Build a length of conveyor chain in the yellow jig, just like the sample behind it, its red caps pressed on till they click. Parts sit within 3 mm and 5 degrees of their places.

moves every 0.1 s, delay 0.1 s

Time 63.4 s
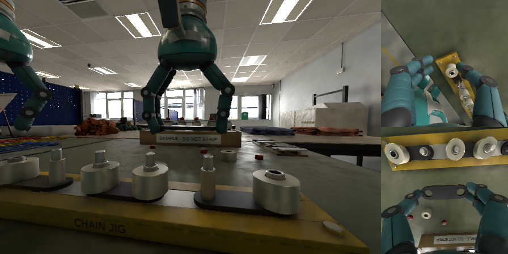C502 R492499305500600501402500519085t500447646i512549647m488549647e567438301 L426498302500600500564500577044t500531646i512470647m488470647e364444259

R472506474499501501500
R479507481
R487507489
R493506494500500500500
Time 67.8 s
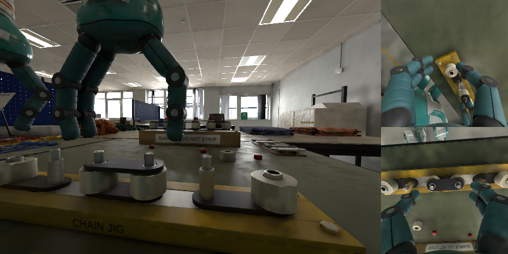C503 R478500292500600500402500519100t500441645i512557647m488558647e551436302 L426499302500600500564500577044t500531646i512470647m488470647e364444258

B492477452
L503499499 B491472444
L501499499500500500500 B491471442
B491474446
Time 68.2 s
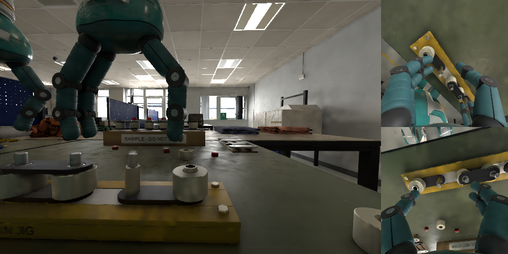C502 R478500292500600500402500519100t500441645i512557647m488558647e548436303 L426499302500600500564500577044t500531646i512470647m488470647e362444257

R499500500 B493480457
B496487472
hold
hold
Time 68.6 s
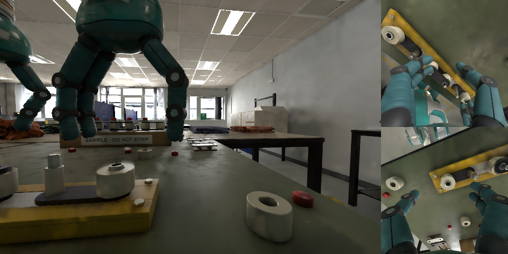C502 R478499292500600500402500519100t500441645i512557647m488558647e551436302 L426498302500600500564500577044t500531646i512470647m488470647e363444259

L498501500
hold
hold
hold
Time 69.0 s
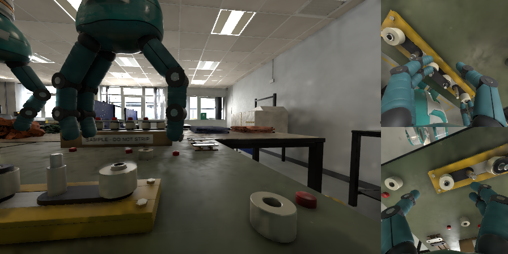C502 R478500292500600500402500519100t500441645i512557647m488558647e552436302 L426499302500600500564500577044t500531646i512470647m488470647e364444259

hold
R501500500500501500500t500501500 L501501501
R508502498500505500500t500509500i500491500m500492500 L507502507
R517504497500510500500t500512500i500489500m500489500 L514505515
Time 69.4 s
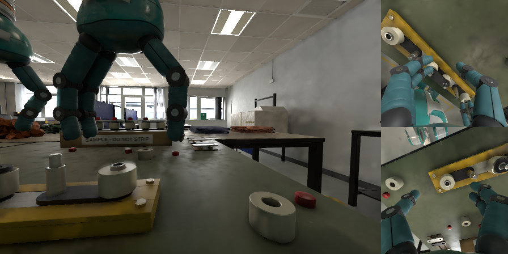C502 R478500292500600500402500520099t500442645i512557647m488558647e552436302 L427499303500600500564500577045t500531646i512470647m488470647e365444259

R528507496500516500500i500489500m500489500 L523507525
R537509494500521500500t500507500i500489494m500489495 L531509532
R545510493499526500500i500488490m500488491e542495492 L537510538
R549511492499528500500t500504497i500487484m500487485 L541510543
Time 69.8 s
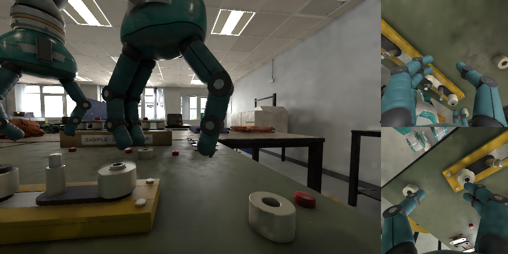C503 R491503289500600501411500545073t500453645i512542644m488543645e563435301 L438502314500600499564501577045t500531646i512470647m488470647e372441273

R546512492500526500500t500506494i500491489m500490488 L542511545e540497545
R540513493500523500500t500508490i500497493m500497493 L542512545e543499541
R531513494499519500500t500511487i500498498m500498497 L538511541
R522511496499513500500t500508495m500499500 L533511535
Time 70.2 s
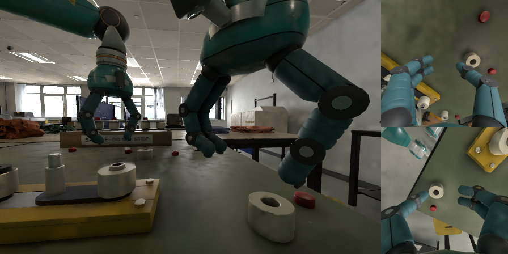C502 R510508286500600500434499575053t500462638i512532631m488532631e581435295 L457507333500600499564501577045t500531646i512470647m488470647e390440292

R513509498500508500500t500498501i500499500m500499499 L525510527
R507507499500504499500t500499499 L517509519
R503504499500502499500t500501495 L510507512
Rt500503497i500499500m500499500 L506505507
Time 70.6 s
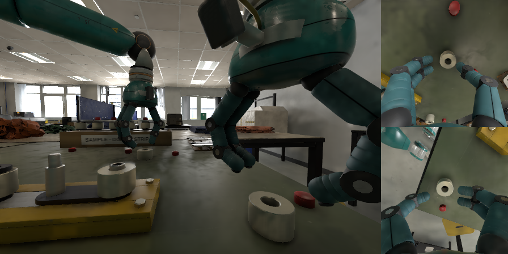C503 R515512285500600500443500582049t500465634i512531631m488531631e588437293 L467512343500600499564501577045t500531646i512470647m488470647e403444302

Rt500502500i500497499m500497499 L503503503
Rt500500501i500499500m500499500
Rt500502499i500499500m500499500
Rt500501498i500502501m500501501
Rt500501498i500501500
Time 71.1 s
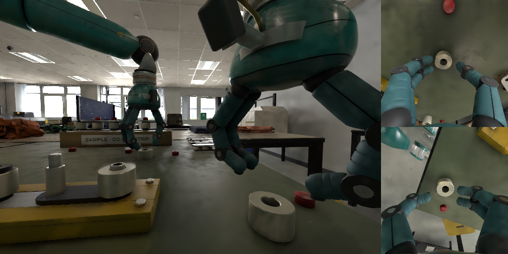C502 R515512284500600500443500582045t500468630i512530631m488530631e588437293 L468513344500600500564500577045t500531646i512470647m488470647e405445303

Ri500501500m500501500
Ri500501500m500501500
Rt500495505i500504504m500505504
Rt500485513i500519514m500519514
Rt500471516i500534516m500534516
Rt500465511i500537511m500537511
hold
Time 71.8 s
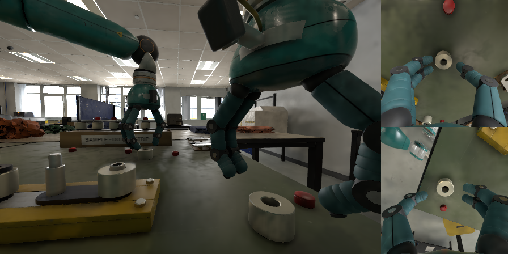C502 R515512284500600500443500582077t500454642i512548644m488548644e588437293 L468513344500600500564500577045t500531646i512470647m488470647e405444303

hold
Rt500493499i500504500m500503500
Ri500501500m500501500
Rt500502500i500496500m500496500
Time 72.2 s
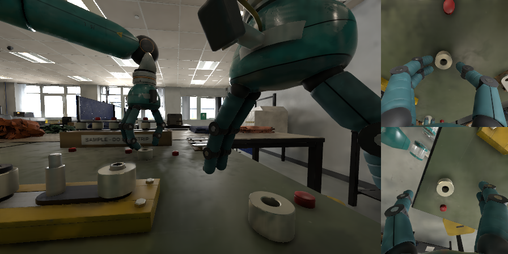C502 R515512284500600500443500582126t500427646i512574647m488574647e588437293 L468513344500600500564500577045t500531646i512470647m488470647e405444303

R500502500t500512500i500488500m500488500
R500504500
R500507500t500510499i500490499m500490499
R500509500t500507499i500490499m500490499
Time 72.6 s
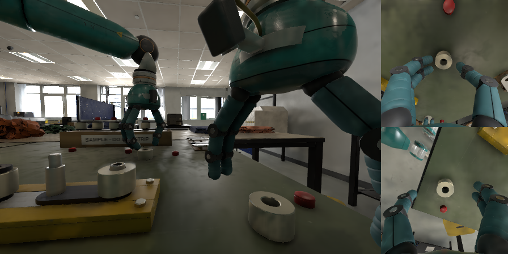C502 R515513284500600500443500582109t500437646i512563647m488562647e588437293 L468513344500600500564500577045t500531646i512470647m488470647e405444303

R500510500t500505500i500489500m500490500
R500509500t500505500i500488500m500489500
R500507500t500506500i500488500m500488500
R500505499t500507500i500489500m500489500
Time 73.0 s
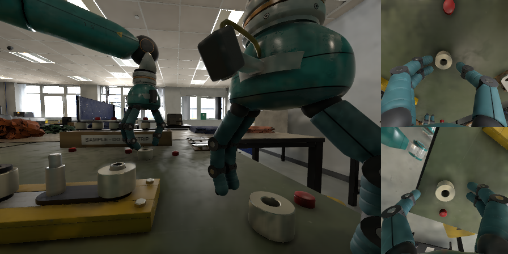C503 R515517285500600500443500582090t500443646i512550647m488551647e587439295 L468513344500600500564500577045t500531646i512470647m488470647e405444303

Rt500508500i500488500m500488500
Rt500508500i500488500m500488500
Rt500509500i500489500m500488500
Rt500509500i500495500m500495500
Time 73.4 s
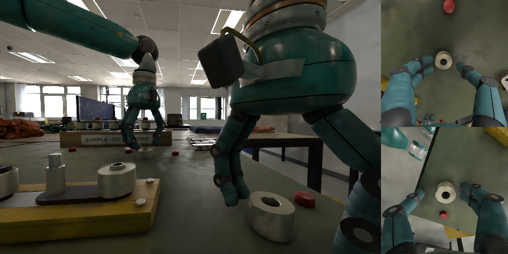C502 R515518284500600500443500582067t500453646i512536647m488537647e587440295 L468513344500600500564500577045t500531646i512470647m488470647e405444303

Rt500509500i500496500m500496500
Rt500511500m500498500
Rt500501500i500497500m500497500
Rt500504499i500494499m500494499
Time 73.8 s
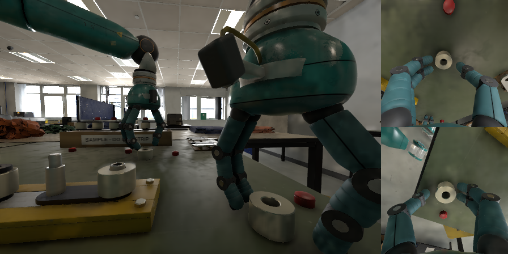C502 R515518284500600500443500582051t500464646i512532647m488532647e587440295 L468513344500600500564500577045t500531646i512470647m488470647e405444303

Rt500505500i500495500m500495500
Rt500505500i500495500m500495500
Rt500505500i500495500m500495500
Rt500505500i500495500m500495500
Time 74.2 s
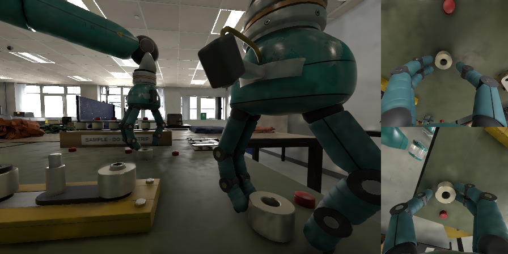C502 R515518284500600500443500582042t500468646i512526647m488526647e587440295 L468513344500600500564500577045t500531646i512470647m488470647e405444303

Rt500505500i500495500m500495500
Rt500505500i500495500m500495500
Rt500505500i500495500m500495500
Rt500503499i500498499m500498499
Rt500508498i500495498m500495498
Rt500512496i500492497m500491497
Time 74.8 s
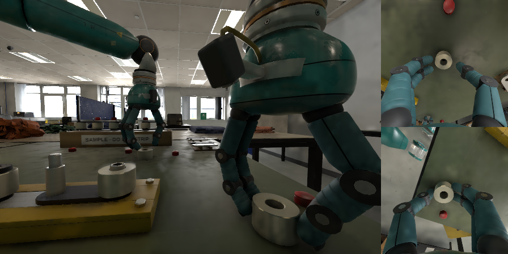C502 R515518284500600500443500582032t500472646i512521647m488521647e587440295 L468513344500600500564500577045t500531646i512470647m488470647e405444303

R500499500t500514496i500490497m500490497
R497490501i500490497m500490497
R493480502
R483477503e487486500
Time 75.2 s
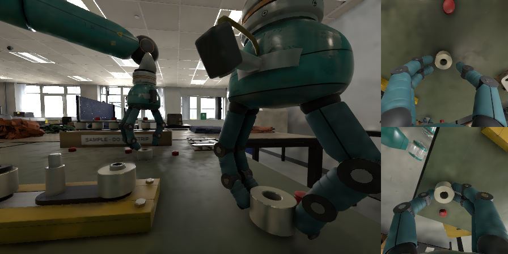C503 R515515285500600500443500582030t500474645i512521646m488521646e587439295 L468513344500600500564500577045t500531646i512470647m488470647e405445303

R473479505e475486504
R462480507500501500500e464487507
R453481507e455489508
R449484506500501500500e451491507
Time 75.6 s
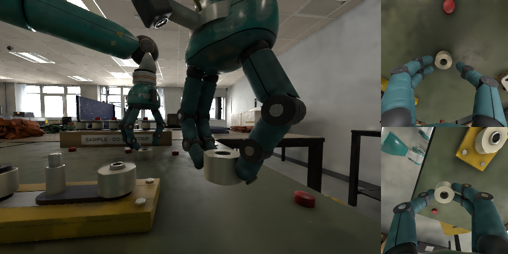C503 R501506287500600500444500583030t500474645i512521646m488521646e577433296 L468513344500600500564500577045t500531646i512470647m488470647e405444303

R449486505e451494505
R449488503500501501500e452496502
R450491502e453498499
R455494500e457500497
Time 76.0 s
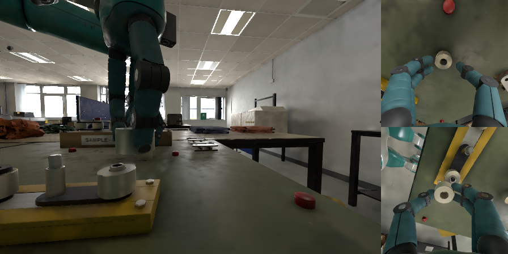C502 R479500289500600500445501583030t500474645i512521646m488521646e555431299 L468513344500600500564500577045t500531646i512470647m488470647e405444303

R460496499500501501500e462500495
R469499499
R478502499
R487504500501500500500 L500500500
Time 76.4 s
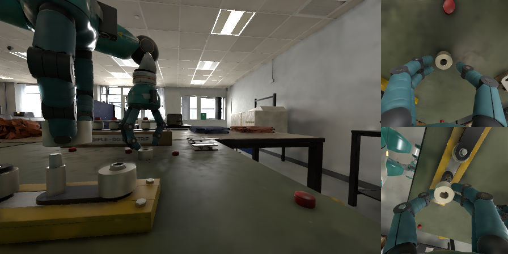C502 R463499289500600499445501584030t500474645i512521646m488521646e538431298 L468513344500600500564500577045t500531646i512470647m488470647e405445303

R493504500
R497503500
hold
hold
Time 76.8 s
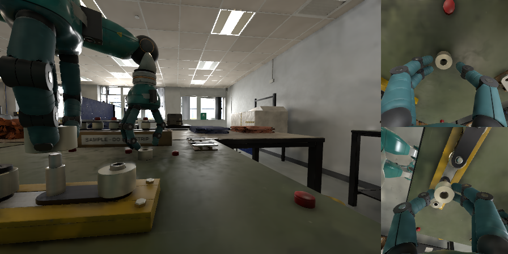C502 R460500289500600500445500584030t500474645i512521646m488521646e534432297 L468513344500600500564500577045t500531646i512470647m488470647e405444303

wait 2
R499501501 L500502500
R499502502 L500504500
R499503502 L500507500
R499505501 L500509500
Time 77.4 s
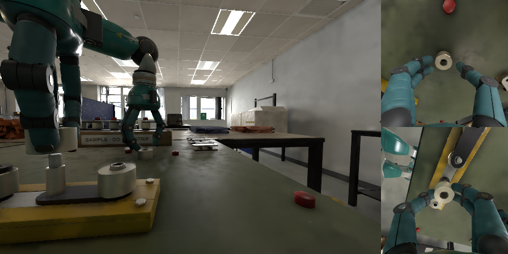C502 R460501290500600500445500584030t500474645i512521646m488521646e534432297 L468514344500600500564500577045t500531646i512470647m488470647e405445303

R500507500 L500511500
R500509499 L501510500
R500511499 L501507500
R500512500 L500505500
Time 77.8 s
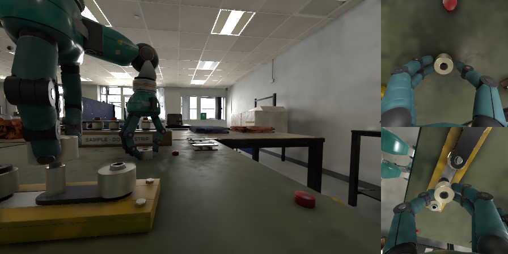C503 R460504290500600500445500584030t500474645i512521646m488521646e533434298 L468518344500600500564500577045t500531646i512470647m488470647e405447304

R500513500
R500513500
R500511500 L500500500
R500509500
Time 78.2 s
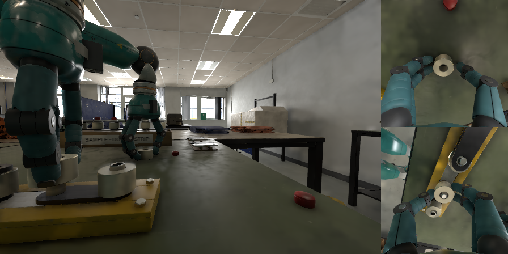C503 R460509290500600500445500584030t500474645i512521646m488521646e533437299 L468519344500600500564500577045t500531646i512470647m488470647e405447304

R500506500
R500504500
hold
hold
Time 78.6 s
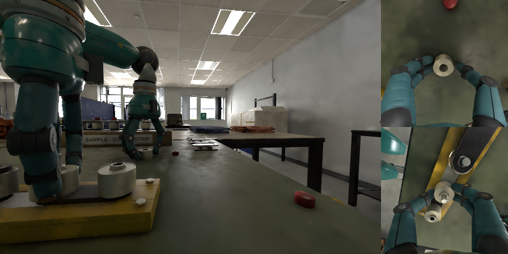C502 R460512290500600500445500584030t500474645i512521646m488521646e532438300 L468519344500600500564500577045t500531646i512470647m488470647e405447304

R500501500
Rt500504501i500499501m500498501
Rt500485505i500516504m500516504
Rt500467504i500541503m500541503
Rt500456500i500548500m500547500
Rt500466496i500533498m500534497
Rt500479495i500519496m500519496
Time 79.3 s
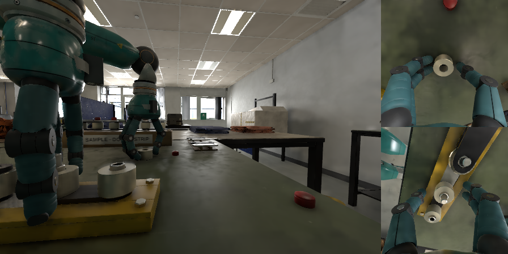C503 R460513290500600500445500584091t500446650i512553651m488553651e532438300 L468519344500600500564500577045t500531646i512470647m488470647e405447304

Ri500509497m500510497
Rt500497499m500506498
Rt500498499
R500498500 Lt500494500i500506500m500506500
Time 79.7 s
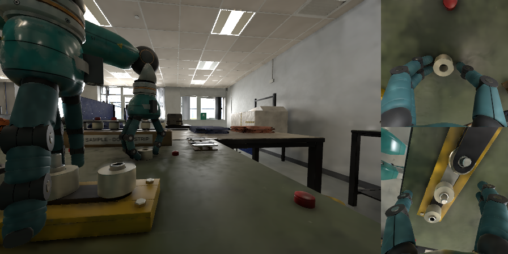C502 R460513290500600500445500584126t500426646i512572647m488573647e532438300 L468519344500600500564500577045t500531646i512470647m488470647e405447304

R500489500
R500480500e503489496 Lt500494500
R500478500e503487495 Lt500494500i500506500m500506500
R500480500e504489496 Lt500494500i500506500m500506500
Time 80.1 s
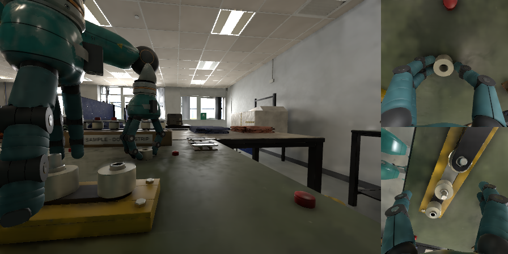C503 R460508290500600500445500584126t500425645i512573647m488574646e533436299 L468519344500600500564500577034t500526646i512475647m488475647e405447304

R500486500 Lt500499500i500501500m500501500
R500492500 Lt500494497i500504498m500504498
R500496500 Lt500489496i500508497m500508497
Lt500485495i500511497m500511497
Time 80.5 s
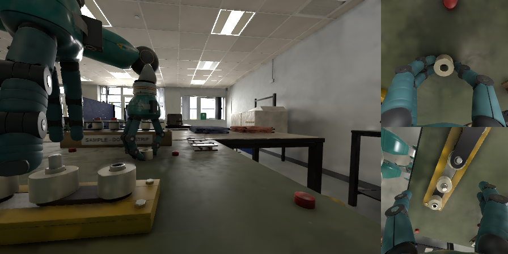C502 R460502290500600500445500584126t500425645i512573647m488574646e534433298 L468519344500600500564500577032t500525646i512476647m488476647e405448304

Lm500510497
L500498500i500511497
L500492500m500510497
L500487500
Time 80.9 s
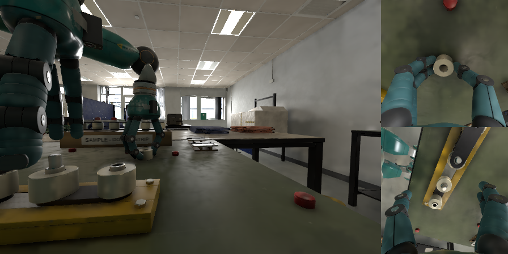C503 R460501290500600500445500584126t500425645i512573647m488574646e534433297 L468519344500600500564500577030t500523645i512477647m488477647e405447304

L500488500
L500492500
hold
L500499500
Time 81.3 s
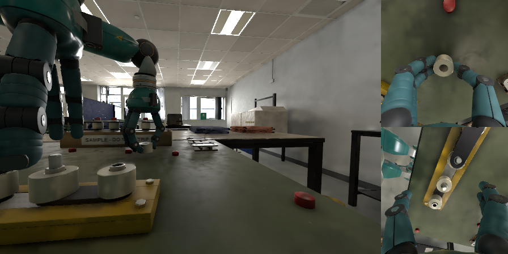C502 R460501290500600500445500584126t500425645i512573647m488574646e534433297 L468515344500600500564500577030t500523645i512477647m488477647e405446304

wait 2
B500500501
B502502508
B506505521
B510509536
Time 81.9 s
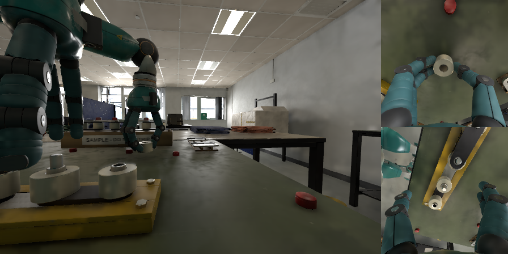C502 R460501290500600500445500584126t500425645i512573647m488574646e533433298 L468514344500600500564500577030t500523645i512477647m488477647e405446304

B512512548
B515514558
B517515566
B518517571
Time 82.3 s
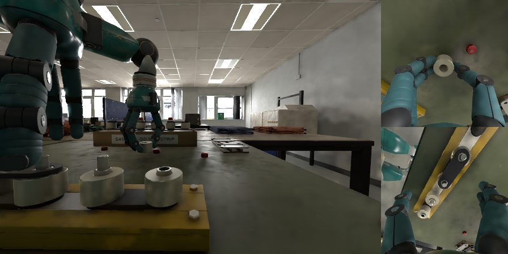C502 R460501290500600500445500584126t500425645i512573647m488574646e534433297 L468514344500600500564500577030t500523645i512477647m488477647e405446304

B518518573
B518518573
B517516569
B515515562
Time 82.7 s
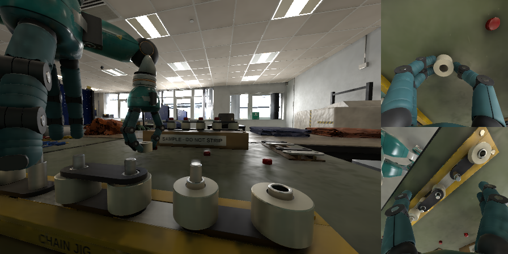C503 R460501290500600500445500584126t500425645i512573647m488574646e534433297 L468515344500600500564500577030t500523645i512477647m488477647e405446303

B513513553
B511510542
B508506528
B504503514
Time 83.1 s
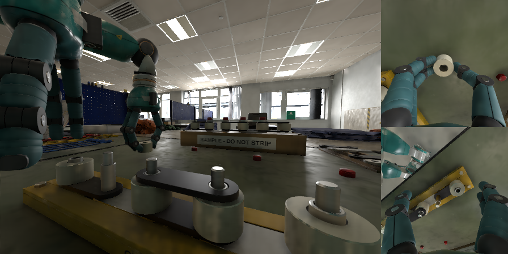C503 R460502290501600500445500584126t500425645i512573647m488574646e534433297 L468515344500600500564500577030t500523645i512477647m488477647e405446303

hold
hold
hold
hold
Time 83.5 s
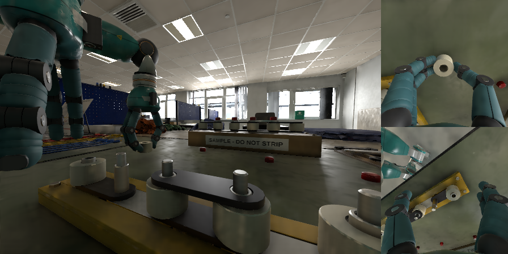C502 R460501290500600500445500584126t500425645i512573647m488574646e534433298 L468514344500600500564500577030t500523645i512477647m488477647e405446304

R501500501t500501500i500499500m500499500
R510498504500499500500t500510500i500491500m500490500
R520496508500498500500t500513500i500488500m500488500
R533493514500497500500t500512500i500489500m500489500
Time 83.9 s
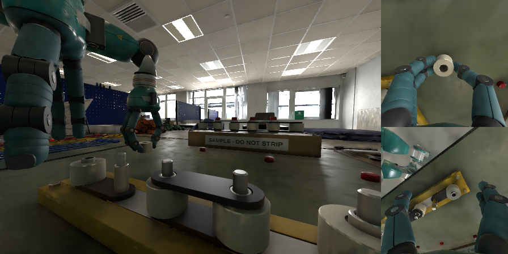C502 R462501290500600500445500583126t500427645i512571647m488571647e536433298 L468514344500600500564500577030t500523645i512477647m488477647e405446304

R544492519500496500500t500508500i500496500m500496500 L501499499
R552491522500495500500i500496500m500496500e552499503 L502495491
R557490524500494499500t500499500m500496500e558498498 L503490482
R560489525500494499500t500499500e558500494 L505486470500501500500
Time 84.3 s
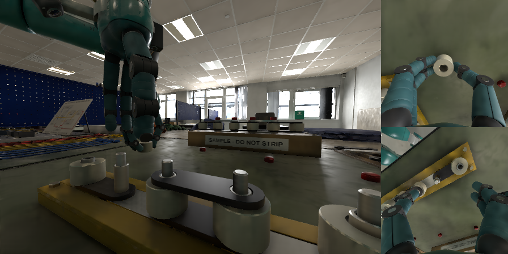C503 R479498298500600500440499580104t500440646i512561647m488561647e554432300 L468514342500600500564500577030t500523645i512477647m488477647e405445303

R561489525500494499500t500499500i500501500m500501500 L508484461
R561489525500494499500t500503500i500497500m500497500 L510482453500501500500
R560489525500495499500t500502500i500499500m500499500 L511483448
R560489525500495499500t500504500i500497500m500496500 L511484446499501500500
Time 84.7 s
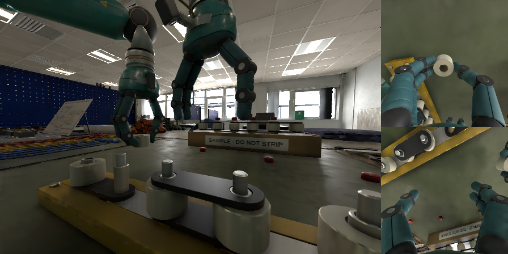C503 R506493308500600500433499574102t500440646i512559647m488559647e580434295 L471507326500600500565500576030t500523645i512477647m488477647e401440299

R560489526500494499500t500499500i500501500m500500499e543505478 L511485446499501500500e500483491
R560490526500494499500t500500499i500500499m500501500e538505477 L510489451499501500500e503483492
R560490525500494499500t500499500e533505477 L508493457499501500500
R560492525500494499500 L506498467
